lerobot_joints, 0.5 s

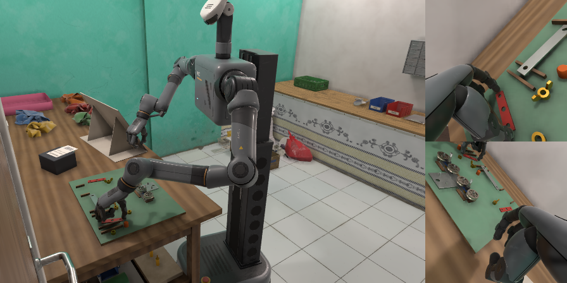R joints -11 85 -33 141 29 -34 35, 383 -215 877, 0 0 -100, 81 59 0, 11, tips 17 27 108, 26 65 109, 6 44 75, -13 40 67. L joints 9 41 -36 106 12 -59 46, 552 217 808, 0 0 -100, -100 3 0, 43, tips 17 -6 124, 27 -87 125, 6 -44 75, -13 -40 66. Torso joints 696. Base. Camera 569 1180 1511, -35 -85 -40, -93 37 3
{"right_j1.pos": -11.4, "right_j2.pos": 84.9, "right_j3.pos": -33.3, "right_j4.pos": 140.7, "right_j5.pos": 29.0, "right_j6.pos": -34.3, "right_j7.pos": 34.6, "right_grip.pos": 12, "right_thumb_x.pos": 17.4, "right_thumb_y.pos": 27.0, "right_thumb_z.pos": 107.8, "right_index_x.pos": 25.6, "right_index_y.pos": 65.1, "right_index_z.pos": 108.5, "right_middle_x.pos": 5.6, "right_middle_y.pos": 44.3, "right_middle_z.pos": 75.0, "right_ring_x.pos": -13.1, "right_ring_y.pos": 39.9, "right_ring_z.pos": 66.9, "left_j1.pos": 8.6, "left_j2.pos": 40.8, "left_j3.pos": -35.6, "left_j4.pos": 105.8, "left_j5.pos": 12.3, "left_j6.pos": -58.9, "left_j7.pos": 45.5, "left_grip.pos": 45, "left_thumb_x.pos": 16.9, "left_thumb_y.pos": -5.5, "left_thumb_z.pos": 123.6, "left_index_x.pos": 27.2, "left_index_y.pos": -87.0, "left_index_z.pos": 124.9, "left_middle_x.pos": 5.6, "left_middle_y.pos": -44.0, "left_middle_z.pos": 74.7, "left_ring_x.pos": -13.1, "left_ring_y.pos": -40.0, "left_ring_z.pos": 66.4, "t1.pos": 696.4, "forward.pos": 0.0, "left.pos": 0.0, "turn_left.pos": 0.0}

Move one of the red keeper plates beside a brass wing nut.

{"right_j1.pos": -11.3, "right_j2.pos": 84.9, "right_j3.pos": -33.3, "right_j4.pos": 140.7, "right_j5.pos": 29.1, "right_j6.pos": -34.4, "right_j7.pos": 34.5, "right_grip.pos": 12, "right_thumb_x.pos": 17.2, "right_thumb_y.pos": 26.4, "right_thumb_z.pos": 108.0, "right_index_x.pos": 25.6, "right_index_y.pos": 65.2, "right_index_z.pos": 108.5, "right_middle_x.pos": 5.6, "right_middle_y.pos": 44.4, "right_middle_z.pos": 75.0, "right_ring_x.pos": -13.2, "right_ring_y.pos": 39.8, "right_ring_z.pos": 66.9, "left_j1.pos": 8.6, "left_j2.pos": 40.6, "left_j3.pos": -35.7, "left_j4.pos": 105.3, "left_j5.pos": 12.0, "left_j6.pos": -58.6, "left_j7.pos": 45.6, "left_grip.pos": 36, "left_thumb_x.pos": 16.6, "left_thumb_y.pos": -13.8, "left_thumb_z.pos": 123.2, "left_index_x.pos": 27.0, "left_index_y.pos": -85.9, "left_index_z.pos": 124.9, "left_middle_x.pos": 5.6, "left_middle_y.pos": -44.1, "left_middle_z.pos": 74.4, "left_ring_x.pos": -13.1, "left_ring_y.pos": -40.0, "left_ring_z.pos": 66.5, "t1.pos": 696.3, "forward.pos": 0.0, "left.pos": 0.0, "turn_left.pos": 0.0}
